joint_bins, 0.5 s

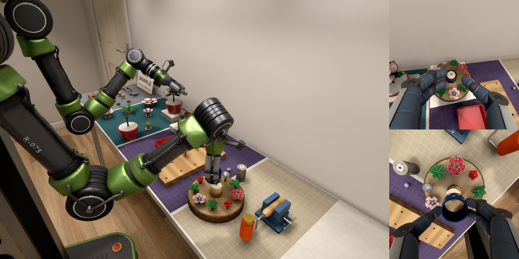R joints 4 12 111 35 -100 132, 541 -190 125, -1 1 -100, -54 -84 0, 42, tips 0 -30 145, 12 29 147, -12 29 147. L joints 16 2 130 49 -90 78, 576 247 232, 76 4 -64, 6 -100 0, 26, tips 0 22 146, 12 -21 147, -12 -21 146. Torso joints 607. Base. Camera 301 -690 597, 29 81 -50, 94 -34 -1

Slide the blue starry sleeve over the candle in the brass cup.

128 127 129 127 129 127 54 128 128 128 128 128 128 128 128 128 128 128 128 128 128 128 54 128 128 128 128 128 128 128 128 128 128 128 128 128
